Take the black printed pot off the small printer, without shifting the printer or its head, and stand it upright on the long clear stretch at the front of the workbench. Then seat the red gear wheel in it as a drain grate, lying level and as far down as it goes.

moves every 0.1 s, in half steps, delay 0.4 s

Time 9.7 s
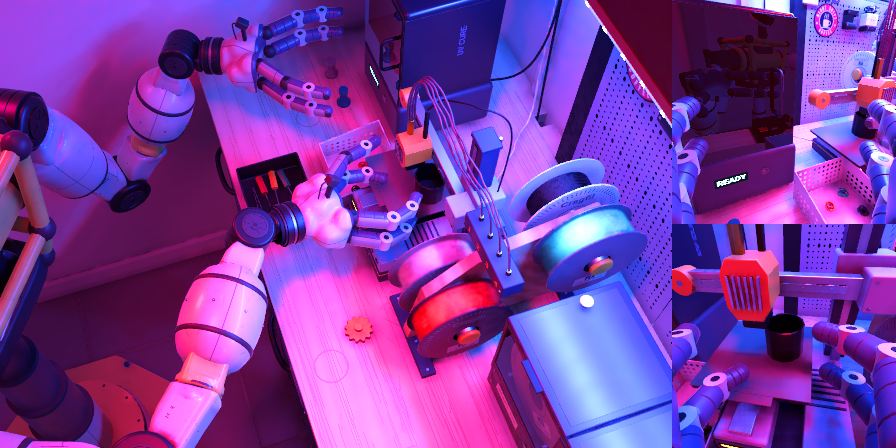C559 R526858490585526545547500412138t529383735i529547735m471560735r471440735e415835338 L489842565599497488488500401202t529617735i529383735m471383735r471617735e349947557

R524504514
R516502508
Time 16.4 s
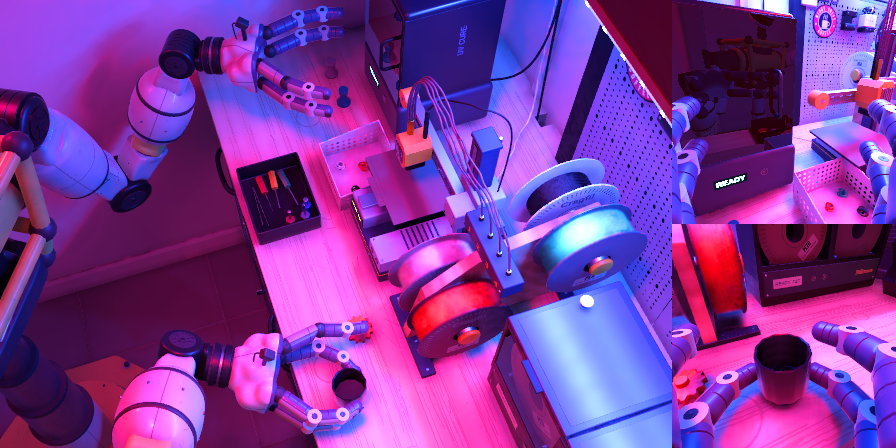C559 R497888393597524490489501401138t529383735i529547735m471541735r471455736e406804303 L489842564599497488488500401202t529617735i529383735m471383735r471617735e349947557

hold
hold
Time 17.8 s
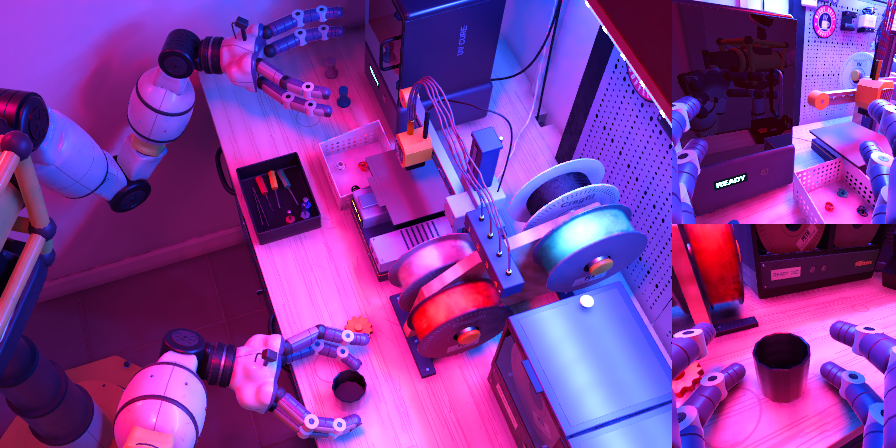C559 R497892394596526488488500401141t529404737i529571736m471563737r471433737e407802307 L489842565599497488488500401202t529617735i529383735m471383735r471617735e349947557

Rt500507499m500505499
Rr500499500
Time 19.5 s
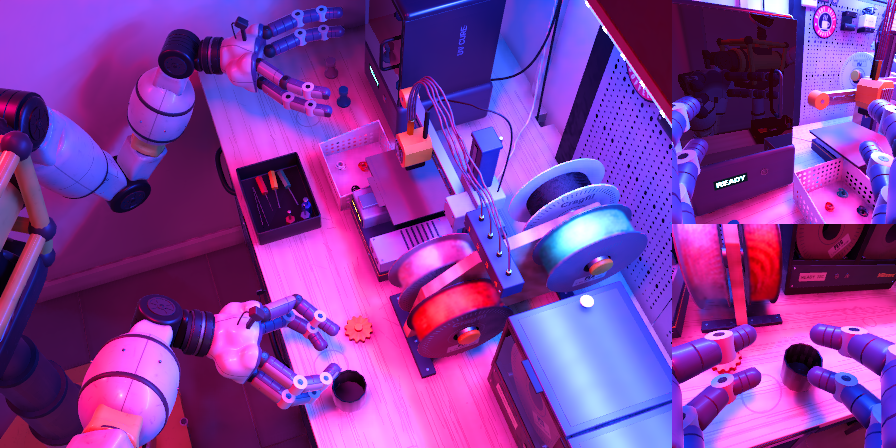C559 R487874405589545498505487401058t529457723i529541722m471540721r471460720e399779305 L489842565599497488488500401202t529617735i529383735m471383735r471617735e349947557

R561500557509500537500t500501495i500502495m500502495r500498495
R563520554510502535500i500500499m500500499r500500499
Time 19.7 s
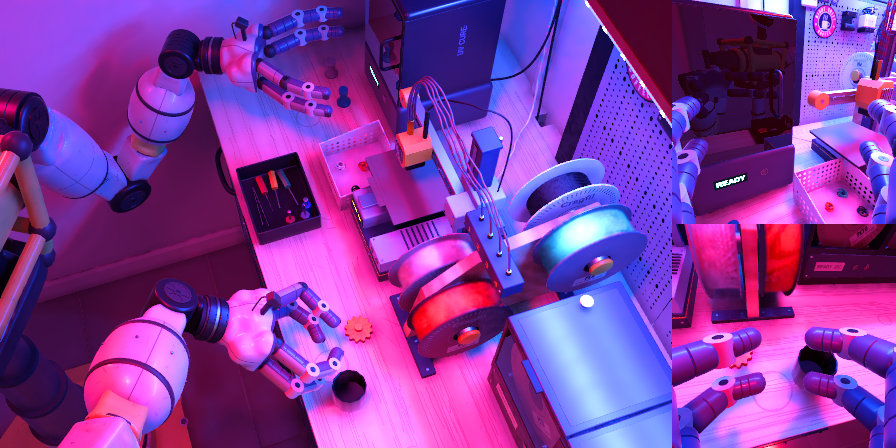C559 R490875411583556500510485402046t529464715i529536716m471537715r471464715e398775308 L489842565599497488488500401202t529617735i529383735m471383735r471617735e349947557

R556544546510502528500t500503498
R543564533508502520500t500501500
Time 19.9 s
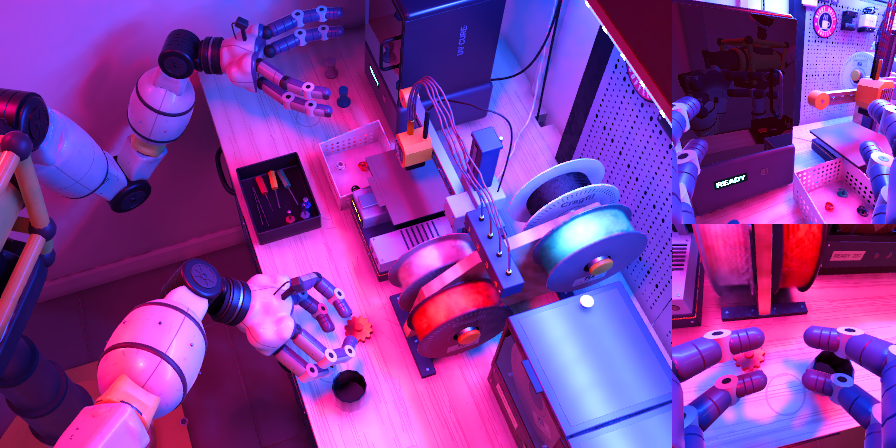C559 R495875417575566501513487402042t529465716i529533716m471533716r471467715e399774312 L489842565599497488488500401202t529617735i529383735m471383735r471617735e349947557

R526568519506502509500
R513556509504502501500
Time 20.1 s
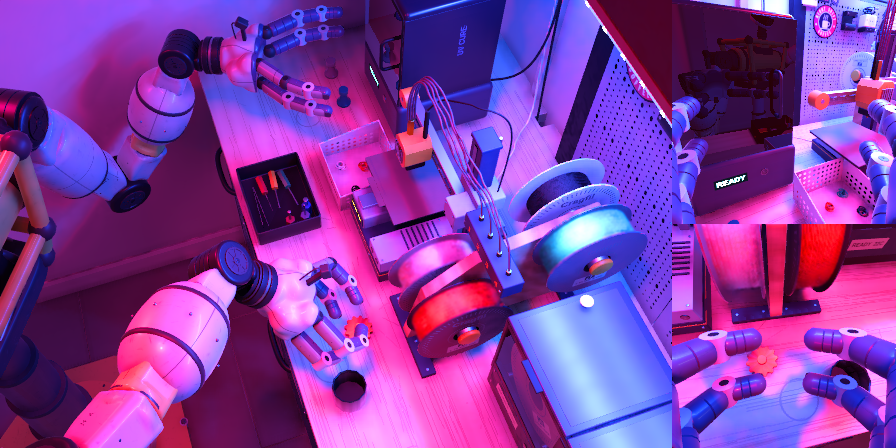C559 R501875423564577503514492401045t529465711i529535711m471535711r471465711e401776318 L489842565599497488488500401202t529617735i529383735m471383735r471617735e349947557

R504540501
R501528498
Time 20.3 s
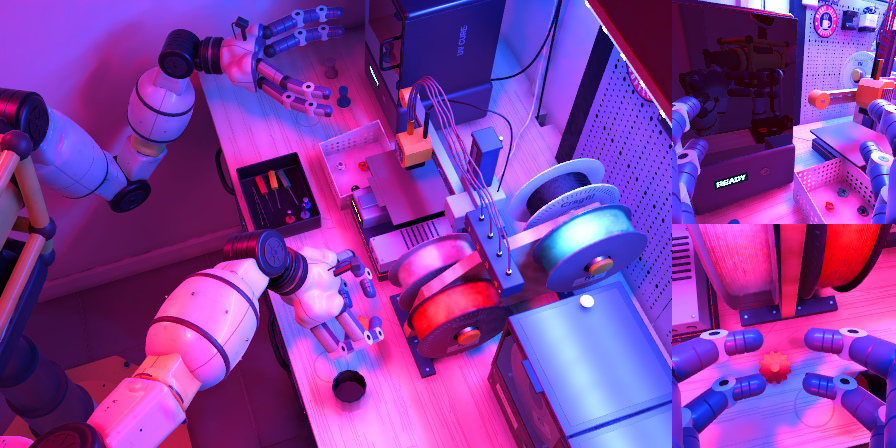C559 R506880429554584504513496401042t529466710i529534711m471534711r471466711e405783324 L489842565599497488488500401202t529617735i529383735m471383735r471617735e349947557

R501518498
hold
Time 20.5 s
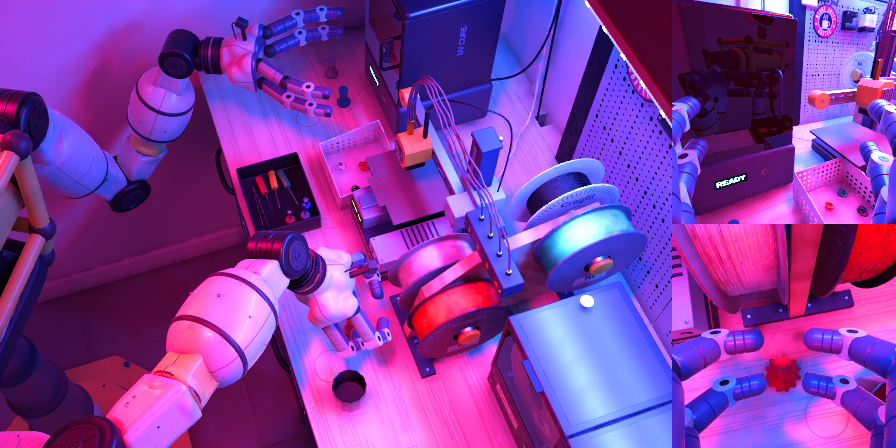C559 R509887431549587505513499401041t529466711i529534711m471534711r471466711e408790328 L489842565599497488488500401202t529617735i529383735m471383735r471617735e349947557

R500500500500500500500
hold
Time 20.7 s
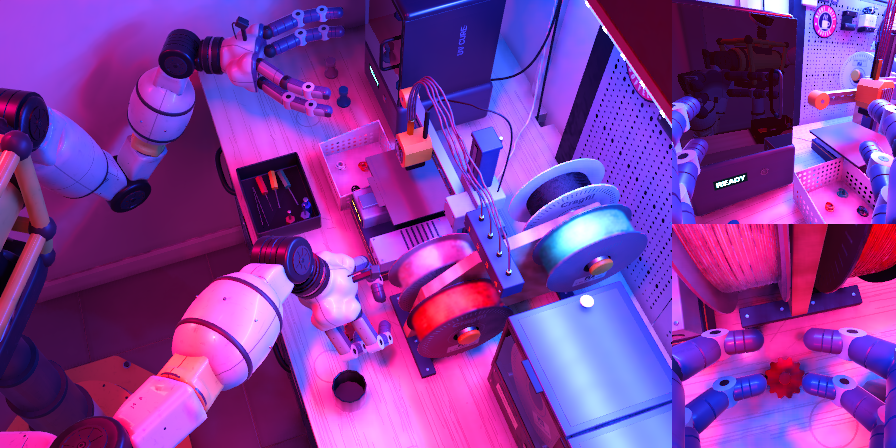C559 R510891432549587506512500401042t529466711i529534711m471534711r471466711e409792329 L489842565599497488488500401202t529617735i529383735m471383735r471617735e349947557

hold
hold
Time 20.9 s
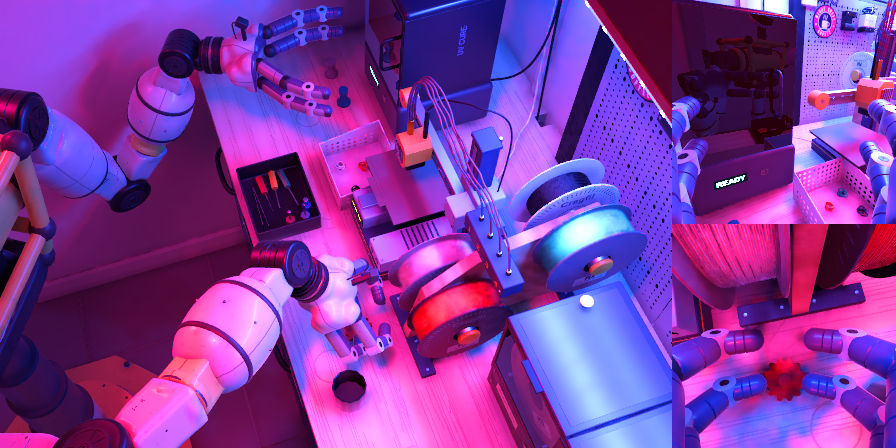C559 R510894432550587506512500401041t529466711i529534711m471534711r471466711e409793328 L489842565599497488488500401202t529617735i529383735m471383735r471617735e349947557

hold
R500502500
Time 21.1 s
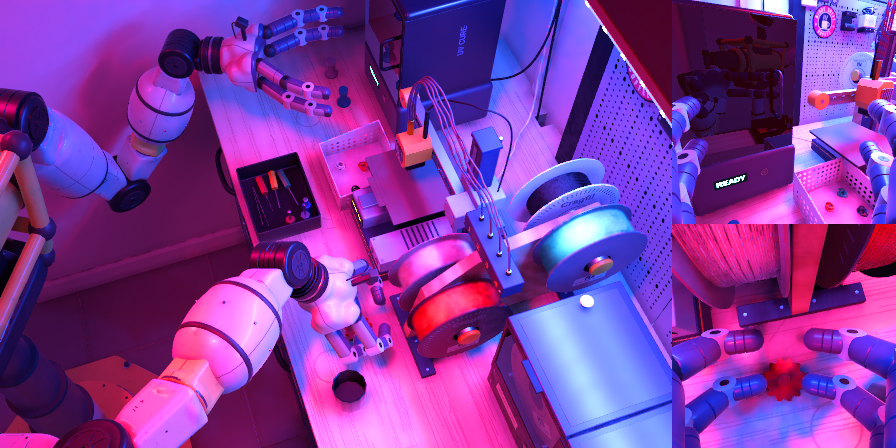C559 R510894432550586506512500401041t529466711i529534711m471534711r471466711e409793328 L489842565599497488488500401202t529617735i529383735m471383735r471617735e349947557

hold
hold
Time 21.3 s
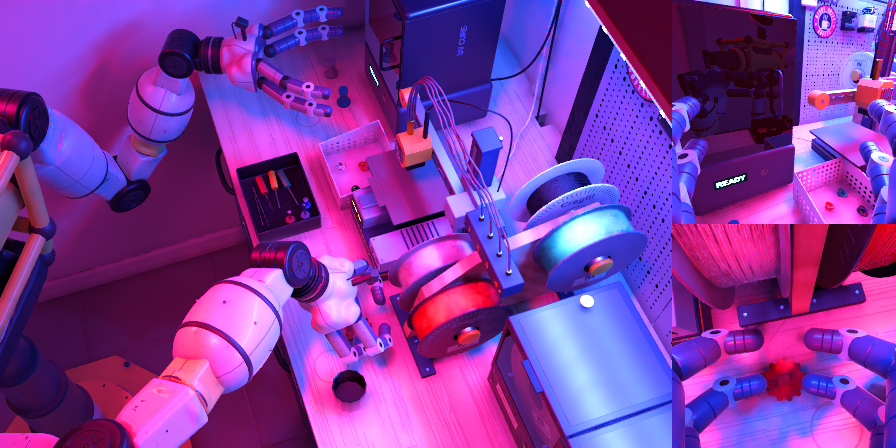C559 R510894432550587506512500401041t529466711i529534711m471534711r471466711e409793328 L489842565599497488488500401202t529617735i529383735m471383735r471617735e349947557

hold
R502506504t500506500i500494500m500494500r500506500
R504512505t500512500i500488500m500488500r500512500
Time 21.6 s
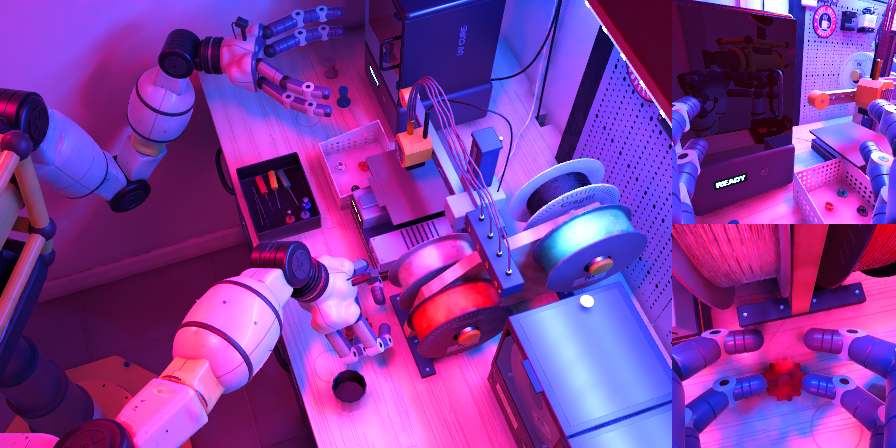C559 R510894432550587506512500401041t529466711i529534711m471534711r471466711e409793328 L489842565599497488488500401202t529617735i529383735m471383735r471617735e349947557

R502514504i500488500m500488500r500512500
R502508501t500508500i500488500m500488500r500512500
Rt500507500i500495500m500494500r500505500
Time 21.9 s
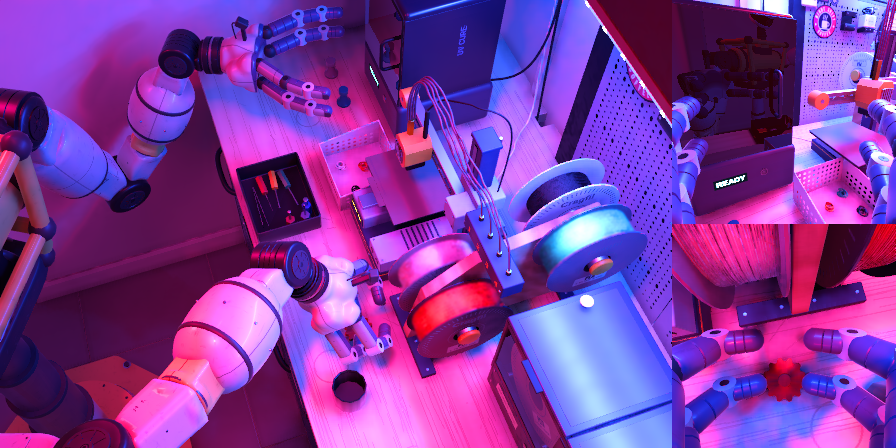C559 R510894432550587506512500401041t529466711i529534711m471534711r471466711e409793328 L489842565599497488488500401202t529617735i529383735m471383735r471617735e349947557

Ri500495500m500495500r500505500
Rt500496499i500497499m500497499r500503499
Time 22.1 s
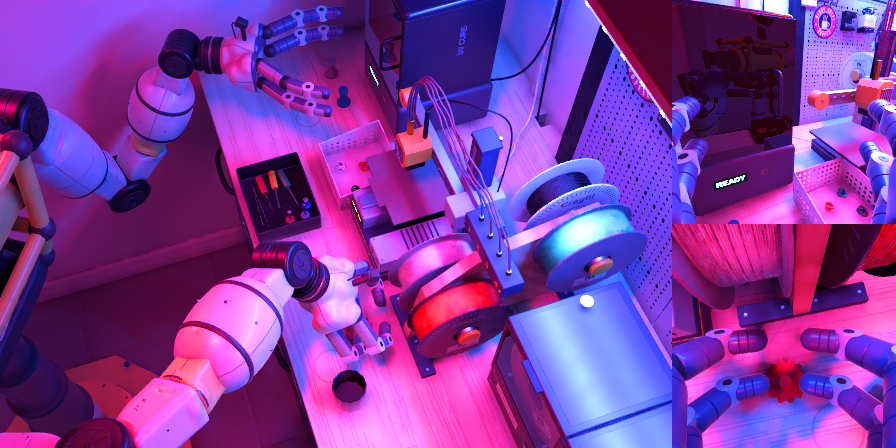C559 R510895432550587506512500401029t529473711i529528711m471528711r471472711e410794329 L489842565599497488488500401202t529617735i529383735m471383735r471617735e349947557

Rt500496498i500496497m500495497r500505497
Ri500497498
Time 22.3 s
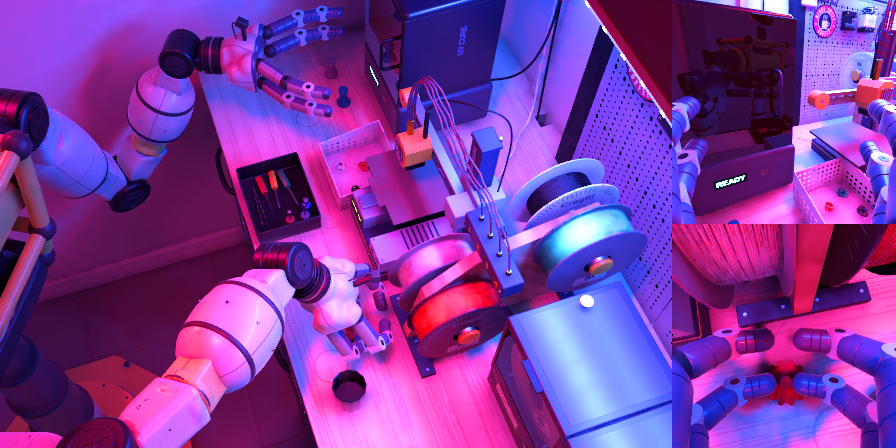C559 R511896432550587506512500401016t529479711i529520711m471521711r471480711e410795329 L489842565599497488488500401202t529617735i529383735m471383735r471617735e349947557

Rr500505497
Rt500501499i500498499m500494497r500506497
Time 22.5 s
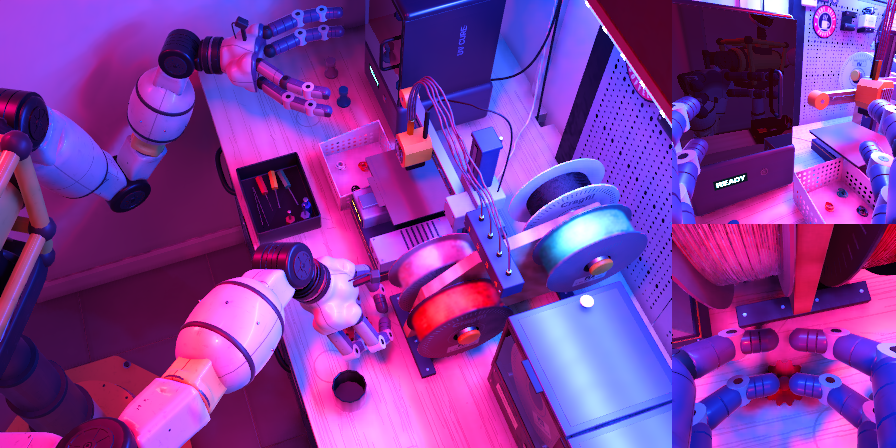C559 R511896432550587506512500401009t529483711i529518711m471518711r471482711e410795329 L489842565599497488488500401202t529617735i529383735m471383735r471617735e349947557

Ri500498499m500493496r500507496
R500496500t500501499i500498499
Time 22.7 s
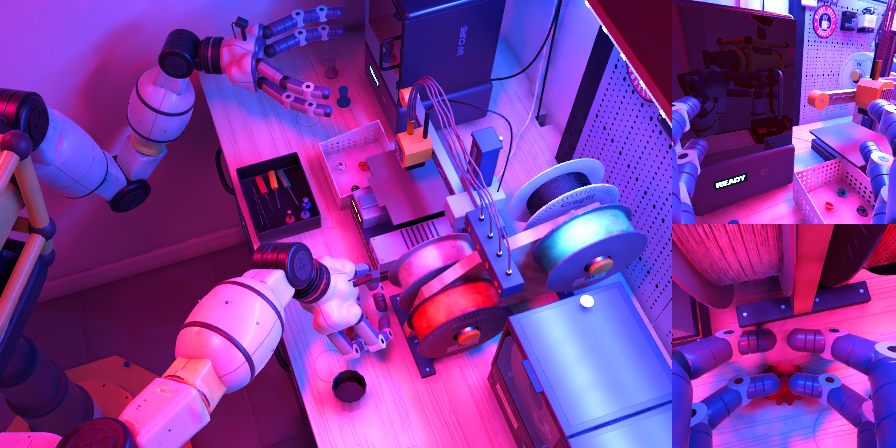C559 R511896432550587506512500401010t529479710i529515710m471518711r471482711e410795329 L489842565599497488488500401202t529617735i529383735m471383735r471617735e349947557

R500492500
R500484500t500501500e496486499
R498478499e496484499
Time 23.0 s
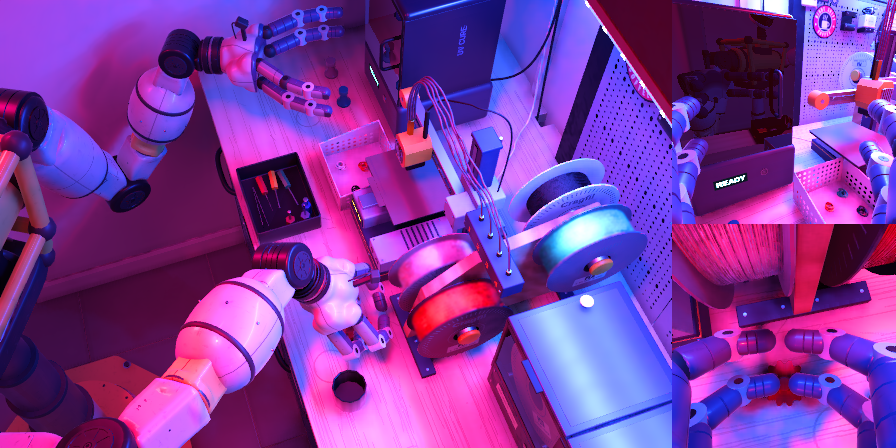C559 R511896432550587506512500401008t529480709i529513708m471518711r471482711e410795329 L489842565599497488488500401202t529617735i529383735m471383735r471617735e349947557

R498466499e494480498
R499454497
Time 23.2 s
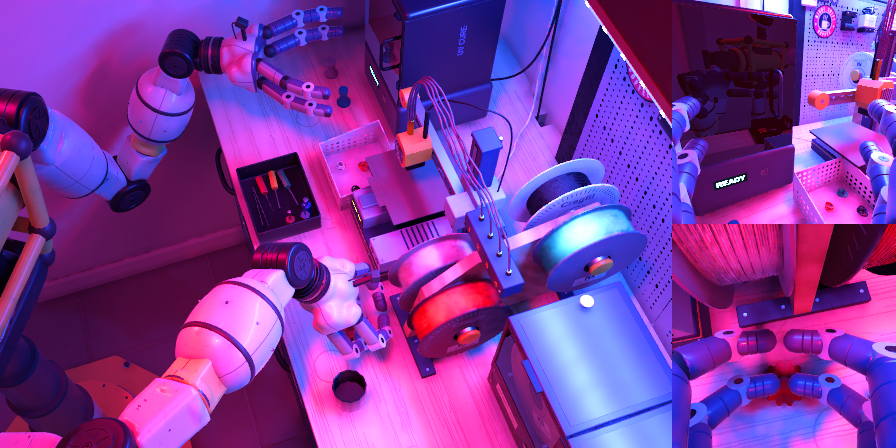C559 R511896432550586506512500401006t529480708i529512708m471518711r471482711e410795329 L489842565599497488488500401202t529617735i529383735m471383735r471617735e349947557

R501434488
R497420476
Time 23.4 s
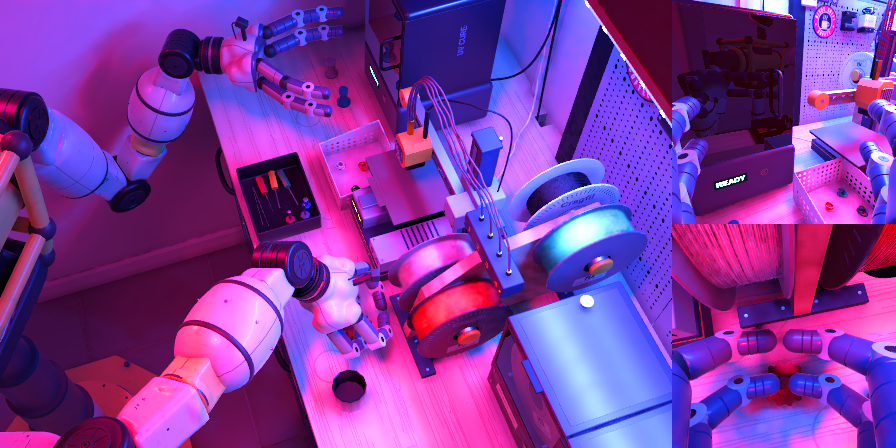C559 R511894432550586506512500401005t529481708i529512708m471518711r471482711e409794329 L489842565599497488488500401202t529617735i529383735m471383735r471617735e349947557

R493426452
R489448430
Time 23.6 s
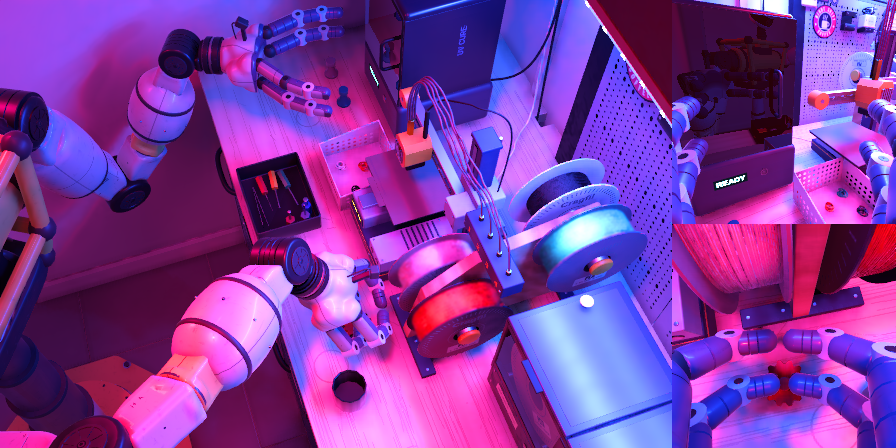C559 R510890432550586506512500401005t529481708i529512708m471518711r471482711e409792329 L489842565599497488488500401202t529617735i529383735m471383735r471617735e349947557

R489478411
R488498406e474490416
